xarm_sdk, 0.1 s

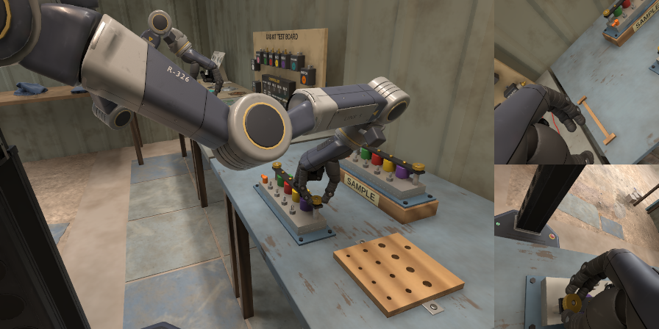R 502 -122 86, 0 0 -100, -86 51 0, 17, tips 15 31 124, 24 62 125, 6 64 125, -10 40 65, -21 39 58. L 375 345 253, 0 0 -100, -98 17 0, 32, tips 15 -23 124, 23 -71 126, 6 -70 125, -10 -41 66, -21 -39 59. Base. Camera 192 -610 425, 28 87 -41, 94 -32 -5
right.set_servo_cartesian([501.9, -122.2, 86.2, -179.8, -0.1, -120.7])
right.set_gripper_position(151)
right.move_thumb(15.2, 30.5, 124.3)
right.move_index(23.8, 61.7, 125.4)
right.move_middle(6.0, 63.5, 125.1)
right.move_ring(-9.8, 40.0, 64.7)
right.move_little(-21.2, 39.0, 58.5)
left.set_servo_cartesian([375.1, 345.3, 253.0, -180.0, -0.1, -100.1])
left.set_gripper_position(284)
left.move_thumb(14.8, -23.4, 124.5)
left.move_index(23.4, -70.9, 125.8)
left.move_middle(6.4, -70.0, 125.3)
left.move_ring(-10.2, -40.7, 66.2)
left.move_little(-21.4, -38.6, 59.4)
base.move(0.0, 0.0, 0.0)

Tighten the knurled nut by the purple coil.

right.set_servo_cartesian([501.1, -121.6, 86.6, -179.7, 0.0, -138.5])
right.set_gripper_position(19)
right.move_thumb(15.9, 40.9, 121.8)
right.move_index(22.8, 57.2, 123.8)
right.move_middle(5.5, 58.4, 123.6)
right.move_ring(-9.8, 40.0, 61.8)
right.move_little(-20.1, 39.5, 55.7)
left.set_servo_cartesian([375.0, 345.4, 253.1, -180.1, -0.1, -100.0])
left.set_gripper_position(283)
left.move_thumb(14.6, -23.5, 124.5)
left.move_index(23.5, -71.6, 125.8)
left.move_middle(6.4, -70.5, 125.3)
left.move_ring(-10.3, -40.8, 66.4)
left.move_little(-21.1, -38.7, 59.4)
base.move(0.0, -0.1, 0.0)
